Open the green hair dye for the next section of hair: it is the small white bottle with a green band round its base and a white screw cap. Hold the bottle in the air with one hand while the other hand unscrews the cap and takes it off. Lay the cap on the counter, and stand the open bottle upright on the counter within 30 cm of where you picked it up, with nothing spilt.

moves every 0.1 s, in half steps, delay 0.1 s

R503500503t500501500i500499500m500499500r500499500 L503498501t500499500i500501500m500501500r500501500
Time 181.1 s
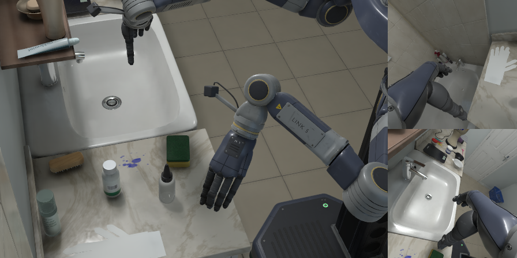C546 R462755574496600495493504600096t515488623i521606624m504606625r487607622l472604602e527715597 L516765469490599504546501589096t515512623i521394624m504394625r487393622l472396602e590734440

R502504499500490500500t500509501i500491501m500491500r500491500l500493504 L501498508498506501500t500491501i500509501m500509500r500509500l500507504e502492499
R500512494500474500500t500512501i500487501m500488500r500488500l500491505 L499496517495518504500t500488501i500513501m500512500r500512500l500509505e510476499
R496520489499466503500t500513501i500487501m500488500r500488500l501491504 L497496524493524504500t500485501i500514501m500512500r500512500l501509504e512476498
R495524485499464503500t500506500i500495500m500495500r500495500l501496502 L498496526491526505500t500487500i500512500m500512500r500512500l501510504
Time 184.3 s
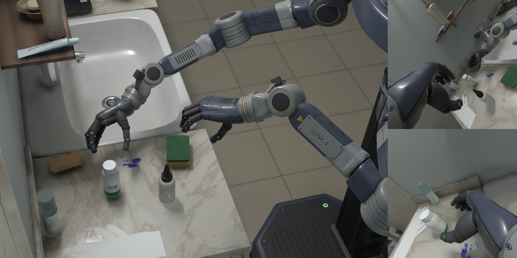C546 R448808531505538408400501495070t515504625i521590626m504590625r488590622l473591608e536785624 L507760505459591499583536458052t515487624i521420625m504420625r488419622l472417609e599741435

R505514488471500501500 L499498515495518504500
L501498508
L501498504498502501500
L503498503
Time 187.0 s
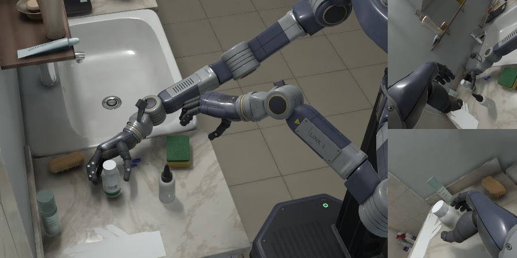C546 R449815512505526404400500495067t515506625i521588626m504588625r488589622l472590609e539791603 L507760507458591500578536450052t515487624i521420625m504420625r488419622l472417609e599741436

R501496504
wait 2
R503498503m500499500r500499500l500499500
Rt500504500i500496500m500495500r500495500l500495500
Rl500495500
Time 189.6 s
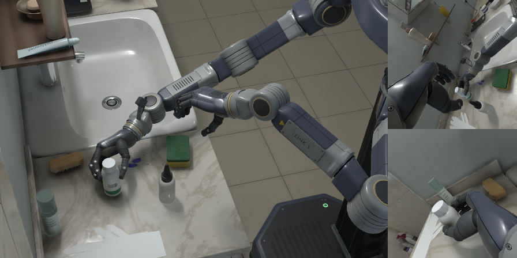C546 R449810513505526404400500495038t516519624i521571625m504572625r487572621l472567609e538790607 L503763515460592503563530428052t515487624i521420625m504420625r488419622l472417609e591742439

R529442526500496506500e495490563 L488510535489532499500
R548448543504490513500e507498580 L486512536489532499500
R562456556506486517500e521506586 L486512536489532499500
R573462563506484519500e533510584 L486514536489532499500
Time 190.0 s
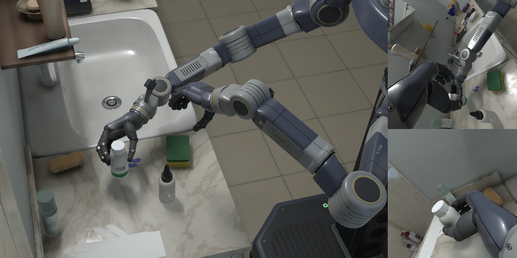C546 R458800521508529405401492490038t516519624i521571625m504572625r487572621l472567609e539789624 L500766522462592505543523413052t515487624i521420625m504420625r488419622l472417609e582744444

R579468561507484521500e544516576 L486514536489532499500
R582472558507482523500e549518566 L488514533489532499500
R581480548507482521500t501533490 L487516532489532499500
R571486538506486517500 L487518532489532499500
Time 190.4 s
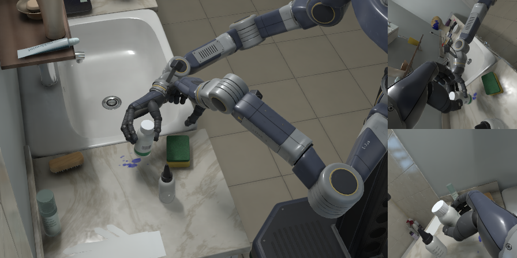C546 R475794533513536408405478478038t516519624i521571625m504572625r487572621l472567609e549792640 L497770530464593507521515403052t515487624i521420625m504420625r488419622l472417609e573746451

R561492526505488515500 L487520532489532499500
R551494521504490513500 L488520529489532499500
R533496512502492508500 L492514521493524498500
R514496506
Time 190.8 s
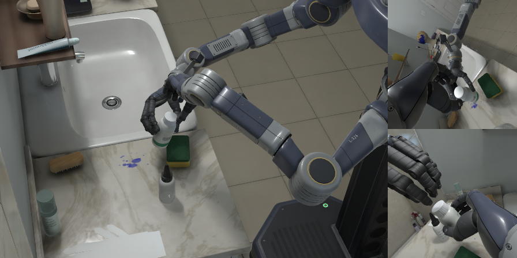C546 R486794538516540410409471471038t516519624i521571625m504572625r487572621l472567609e557796644 L494774536467594508499508400052t515487624i521420625m504420625r488419622l472417609e565748459

hold
hold
hold
Rt500533490m501489497
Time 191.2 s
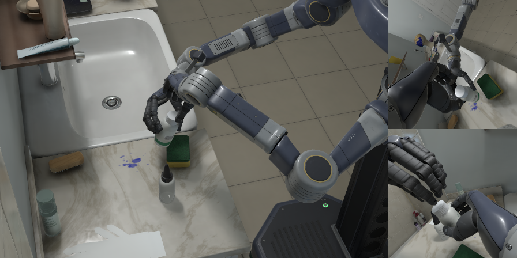C546 R486793538517540410409471470038t516519624i521571625m504572625r487572621l472567609e557796644 L494774536467594508498508400052t515487624i521420625m504420625r488419622l472417609e564748460

R502500499
L502498499498500501500
hold
hold
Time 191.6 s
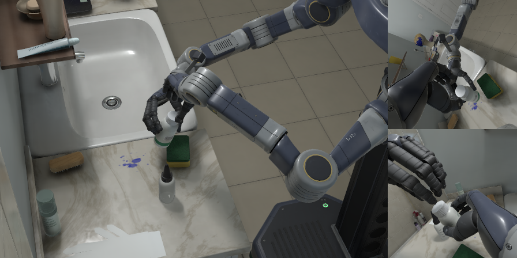C546 R486794538517540410409471470038t515519624i521571625m504572625r487572621l472567609e558796644 L494774536467594507498507400052t515487624i521420625m504420625r488419622l472417609e564747460

L502502499t500499500i500501500m500501500r500501500
L499512503499500498500t500496500i500502500r500502500l500502500
L495526504497500497500t500488499i500506500m500503500e491502511
Re494494502 L495532504494500496500t500496500i500502500m500501500e491502511
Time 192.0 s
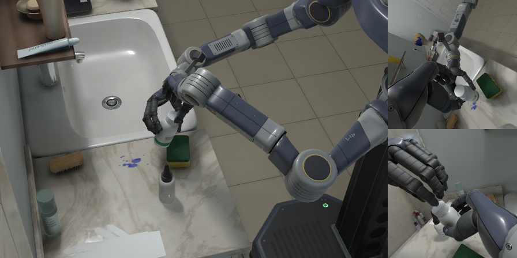C546 R486794538517540410409471470038t515519624i521571625m504572625r487572621l472567609e558796644 L493777536468595506498506400046t515482624i521422625m504421625r488421622l472419609e564748461

L492530502t500502500e493508511
R502498499 L494526502i500498500
L498518501
L500510500
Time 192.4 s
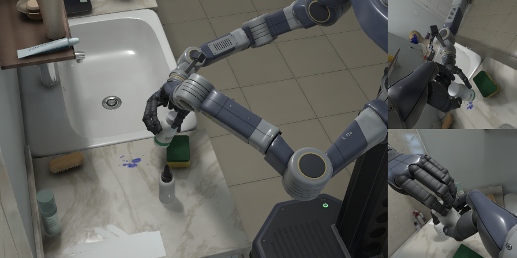C546 R486794538517540410409471470038t515519624i521571625m504572625r487572621l472567609e557795645 L491783537470595505499505400047t515484624i521422625m504422625r488421622l472419609e563750462

L502502499
hold
hold
Lt500496500i500504500m500504500r500504500l500504500
Lt500495500i500505500m500505500r500505500l500505500
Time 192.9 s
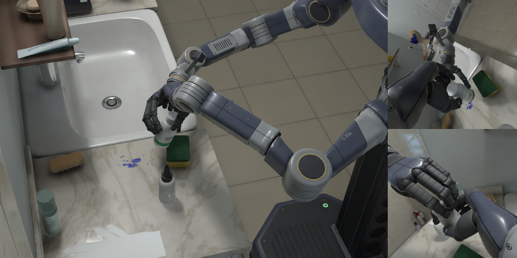C546 R486794538517540410409471470038t515519624i521571625m504572625r487572621l472567609e557795645 L491783537469595505499505400046t515484624i521423625m504422625r488422622l472420609e563750462

Li500505500m500505500r500505500l500505500
Lt500496500i500505500m500505500r500505500l500505500
Lt500497500i500505500m500505500r500505500l500505500
Lt500497500i500505500m500505500r500505500l500505500
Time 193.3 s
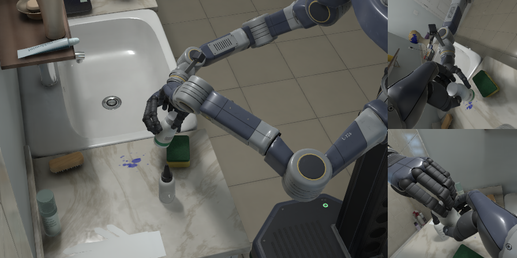C546 R486794538517540410409471470038t515519624i521571625m504572625r487572621l472567609e557795645 L491783537469595505499505400034t515478624i521430625m504429625r488429622l472427609e563750462

Lt500497500i500505500m500505500r500505500l500505500
Lt500496500i500505500m500505500r500505500l500505500
Lt500493499i500504499m500501499r500505500l500505500
Lt502475493i499512496m500505498
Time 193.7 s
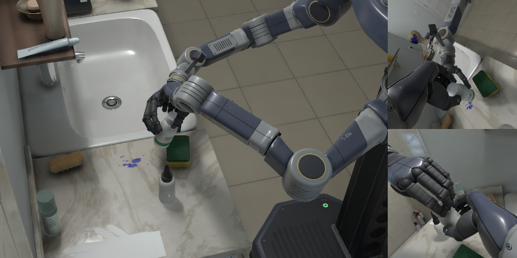C546 R486794538517540410409471470038t515519624i521571625m504572625r487572621l472567609e557795645 L491783537469595505499505400030t515477625i521433626m504432626r488435622l472433609e563750462

Lt504460483i499520492m500510495
Lt505458480i499523491m500512495
L503498501502494499500t505459480i499526490m501515494r500502500l500502500
L503498501512464498500t505461482i499527490
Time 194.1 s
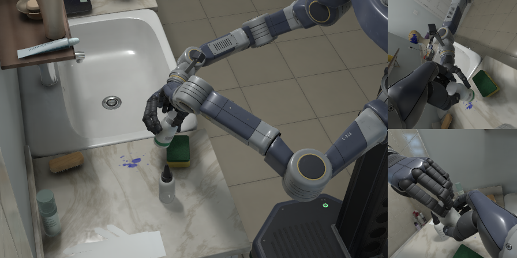C546 R486794538517540410409471470038t515519624i521571625m504572626r487572621l472567609e557795645 L491783537470595505500505400026t515472623i521432625m503431625r488437622l472435609e563750462

L503498501520432498500r500502500e533500460
L504498501524424496500m501517494
L502496499524428496500t512460481
Rt502531491i499480494m500487495r501496499 L500498500522432497500
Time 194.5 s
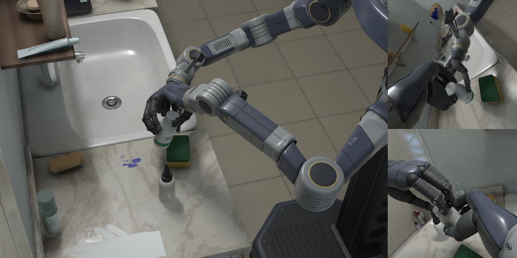C546 R486794538518540410409471469038t514520624i521573626m504574626r487572621l472567609e557795645 L491783537470595504549519415025t506472623i522435625m505429626r488438622l472437609e569748455

L500498500522432497500t518460481i498522491m500520492r501507497
L500498500522430497500
L500498500522430497500t519460481
L503498501524424496500t512461482m499517494r499499501
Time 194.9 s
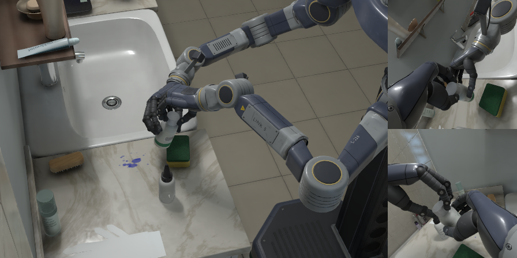C546 R486794538517540410409471469038t515519624i520571625m504572625r488571621l472567609e557795645 L491783537470595505583529453026t516473624i523434625m505431625r488445619l472437609e569748455

L501498504528414495500r499499501
L501498504530404495500t504459481i497527490r500498501e449526569
Rt503533490i500482495 L501498504530400495500t502459480m501513495r500498501
L501496504532398494500e444512600
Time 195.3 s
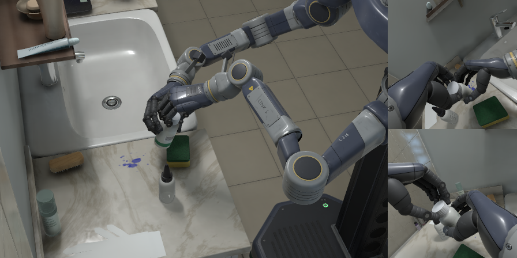C546 R486794538517540410409471470038t515518624i521571625m504572625r488571621l472567609e557795645 L490783538469595505593529522025t522472624i519432626m502434625r488442621l472437609e559754468

L501498502532398494500
L503500501532398494500t500461481i501528489e459508608
L503500501532398494500
L504498501525418494500t499461481m503513495r500499500
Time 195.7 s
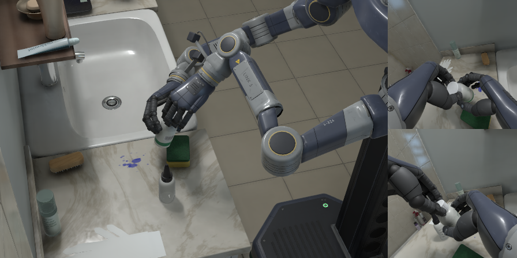C546 R486794538517540410409471470038t516518624i521571625m504572625r488570620l472567609e557795645 L490782538468595505550512586025t521472624i516432625m502434625r488441621l472437609e551756489

L506500500513458496500
Lt497461481
Lt496461481i505528489r500502499
L504500501
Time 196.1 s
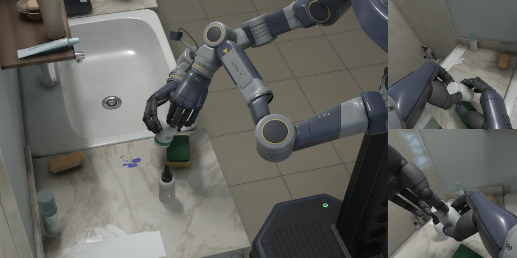C546 R486794538517540410409471470038t516518624i521571625m504572625r488570620l472567609e557795645 L490782537469595505534506594025t521472624i517432625m503433625r488441621l472437609e550757495

Lt497477492i502516495m501508497r500501500
Lt502498499i497503499m499502499r500499501
Lt504501500i494498500m499500500r500497501l500498500
Lt503502500i496498500m500499500r500496500l500497500
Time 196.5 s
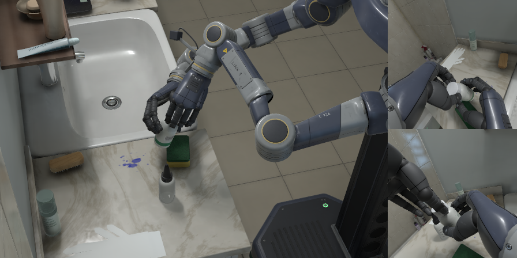C546 R486794538517540410409471470038t515518624i521571625m504572625r488571620l472567609e557795645 L490782538469595505534506594029t520475624i518431626m502432625r488441621l472437609e550757495

Lt502502500i497497500m500497500r500495500l500495500
Lt500507500i499494500m500493500r500489500l500490500
Lt497509500i501491499m501492500r500485500l500487500
Lt495506500i504496499m501495500r500488500
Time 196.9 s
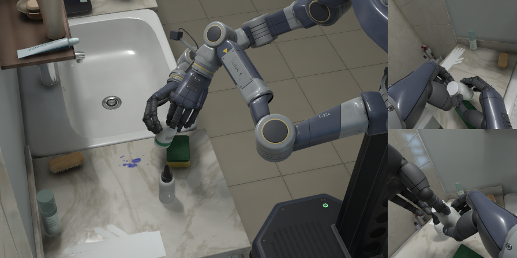C546 R486794538517540410409471470038t515518624i521571625m504572625r488571621l472567609e557795645 L490782538469595505534506594042t520481624i515424625m503425625r488429621l472426609e550757495

Li504500500
Lt497500500i504502500m501500500
L502498499494518500500e502490480
L504498499482558502500
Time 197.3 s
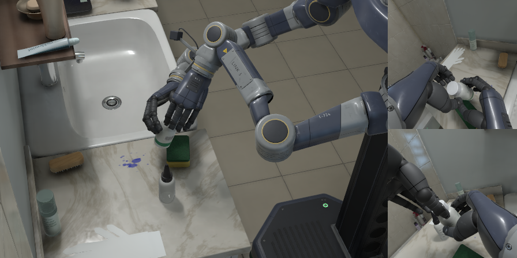C546 R486794538517540410409471470038t515518624i521571625m504572625r488571621l472567609e557795645 L490782538470595505539508592045t516483624i520424625m504423625r488423621l472421609e550756493

L506498498472588505500
Rt501533490r500499501 L508500498468600506500e533492399
L506500498468602506500e541488399
L506500498470600504500
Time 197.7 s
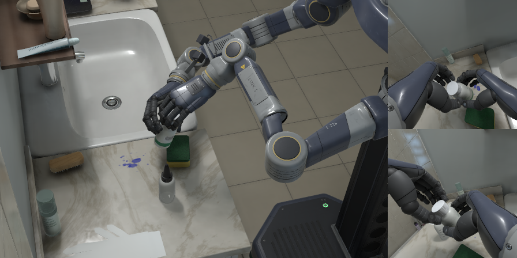C546 R486794538517540410409471470038t515518624i521571625m504572625r488571621l472567609e557795645 L491783538470595505588526541045t515483624i521424625m504423625r488423621l472421609e556754473

Rr500496500 L506498498470600504500e555488409
L506498498468602506500
L506498498472596505500e548458434
L503498497476580504500
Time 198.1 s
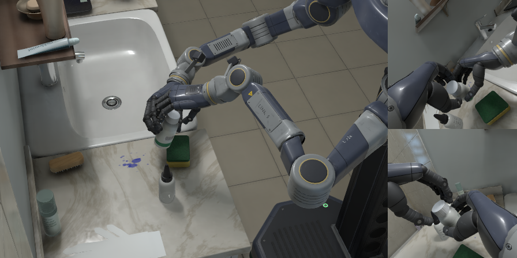C546 R486794538517540410409471470038t515518624i521571625m504572625r487571622l472567609e557795645 L492783538471596504589529465045t515483624i521424625m504423625r488423621l472421609e567749457

L501496496480568504500e521460474
Rr501495499 L501496497482564504500
L499496498482564504500
L499496498482564504500
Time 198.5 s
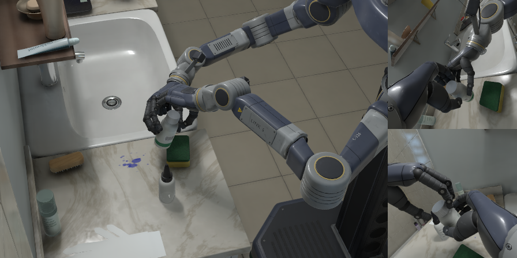C546 R486794538517540410409471470038t515518624i521571625m504572625r488570622l472567609e557795645 L491783537470595504560522423045t515483624i521424625m504423625r488423621l472421609e570743453

L502498499480564504500
L502496499478572505500
L502498499476578504500
L503498501482560502500
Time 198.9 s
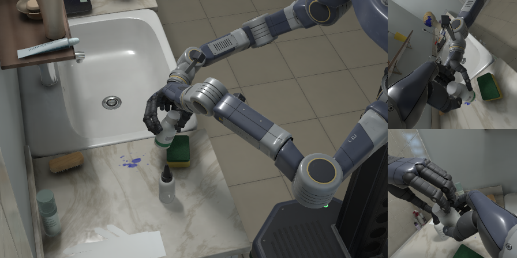C546 R486794538517540410409471470038t515518624i521571625m504572625r488570622l472567609e557795645 L491783537470595505511508401045t515483624i521424625m504423625r488423621l472421609e565748459

L503498501492528502500
hold
hold
hold
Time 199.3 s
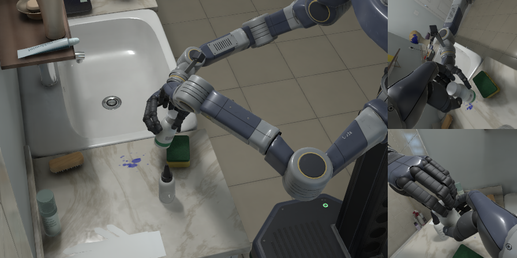C546 R486794538517540410409471470038t515518624i521571625m504572625r488570622l472567609e557795645 L491782537470595505499505400045t515483624i521424625m504423625r488423621l472421609e563749462

hold
Lt500495500i500504500m500505500r500505500l501505500
hold
Li500504500m500505500l500505500
Lt500496500i500504500m500505500r500504500l500504500
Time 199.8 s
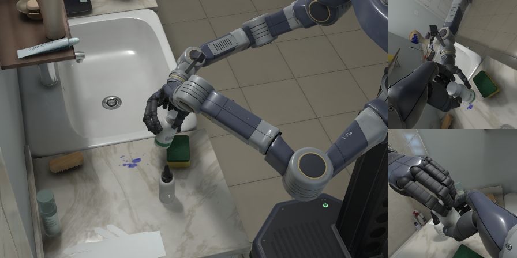C546 R486794538517540410409471470038t515518624i521571625m504572625r488570622l472567609e557795645 L491783537470595505499505400037t516479624i521427625m504427625r488427621l473425609e563749462

Lm500505500r500504500l500505500
Lt499497500i500504500m500501500r500504500l500505500
Lt499497500i500504500m500499499r500504500l500505500
Lt500499500i500499500r500504500l500505500
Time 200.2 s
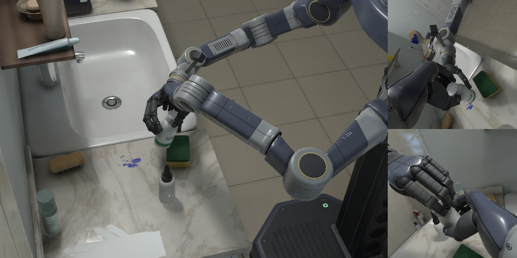C546 R486794538517540410409471470038t515518624i521571625m504572625r488570622l472567609e557795645 L491782537470595505499505400031t515477624i521430625m504430626r488432621l472431609e563749462

Lt501493498i500503499m500504499l500502500
Lt501485496i500508498m500507499
L504498499502492499500t502479494i500512497m500508498
L504498499512460498500m500508498
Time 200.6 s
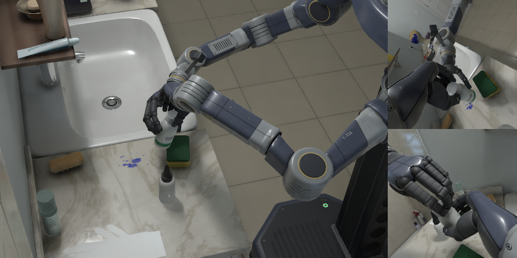C546 R486794538517540410409471470038t515518624i521571625m504572625r488570622l472567609e557795645 L491782537470595505500505400028t515474623i521431625m504430625r488435621l472434609e563749461

L503498501522430495500i499512497m500509498r500501500
L504498501524424496500l500501500e532486462
L504498501522430497500
L503498501522436497500e511482488
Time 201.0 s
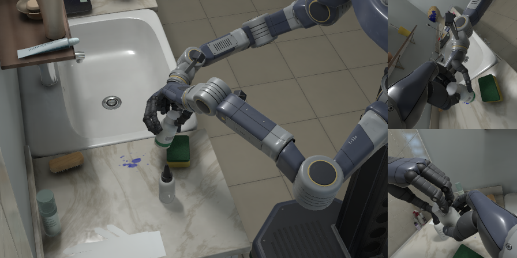C546 R486794538517540410409471470038t515518624i521571625m504572625r488570622l472567609e557795645 L491782537470595504545518413027t515473624i521432625m503430625r488436621l472434609e569746454

L503500501520436496500
L503500501520436496500
L503500501520434496500
L501500502524424496500
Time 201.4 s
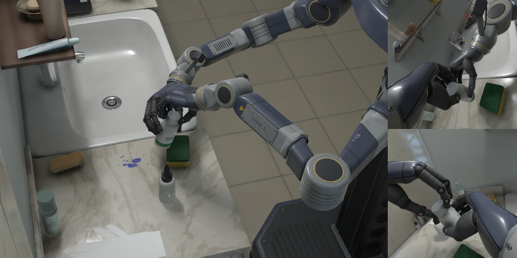C546 R486794538517540410409471470038t515518624i521571625m504572625r488570622l472567609e557795645 L491782537470595505580527447027t515473624i521432625m503431625r488436621l472435609e569746455

L501498502528414495500
L501498502530408495500e452526566
L501498502530404495500
L500498500530402495500e447508589
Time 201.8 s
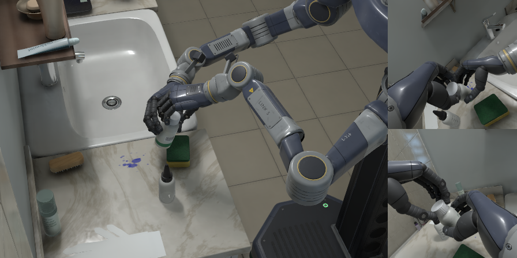C546 R486794538517540410409471470038t516518624i521571625m504571625r488570621l472567609e557795645 L491782538470595506595529511027t515473624i521432625m503431625r488436621l472435609e560752467

L500500500529402493500
L500498500529404493500
L502500499529406493500e469508594
L506496498523424495500
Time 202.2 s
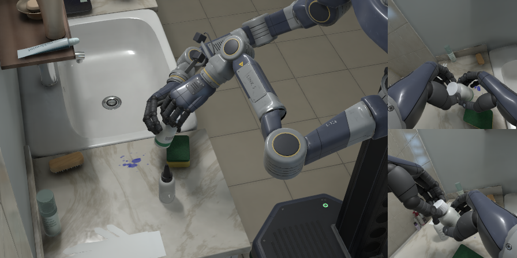C546 R486794538517540410409471470038t515518624i521571625m504571625r488570621l472567609e557795645 L490782538470595506562515577027t517473624i521432625m503431625r488436621l472435609e551754487

L506492500516448497500
L506490498512462498500t499481494m501509497e491478530
L506488498510466499500e491450518
L506490498506478500500e494458508
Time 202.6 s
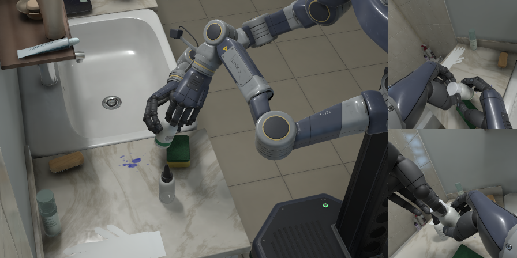C546 R486794538517540410409470470038t515518624i521570625m504571625r488570622l472567609e557795645 L491780538470595506528503596027t516473624i521432625m504431626r488436621l472435609e549749495

Le498478501
hold
L501498497
hold
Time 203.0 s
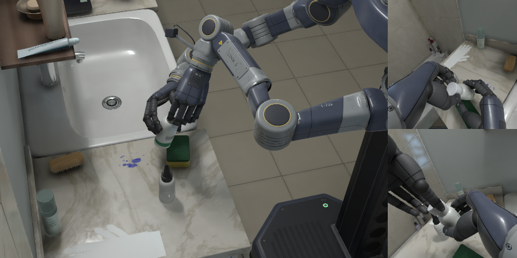C546 R486794538517540410409471470038t515518624i521570625m504571625r488570622l472567609e557795645 L491780538470595506521501598027t515473624i521432625m504431626r488436621l472435609e549746495

L508486498e498484501
Re498500501 L513468496e501460491
L523462480499508498500e507448468
L531468460497520497500e516444440
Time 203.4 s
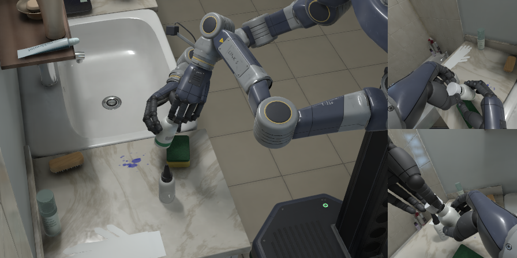C546 R486794538517540410409471470038t515518624i521570625m504571625r488570622l472567609e557795645 L492775537470595506522501598027t515473624i521432625m504431626r488436621l472435609e549739492

R501500496 L537478444494528496500e529442419
R498502492499502498500 L538488437494534494500e541440411
R495504491499502496500 L538496435493536492500e551444410
R493502492501500496500 L537498433493536492500e557452416
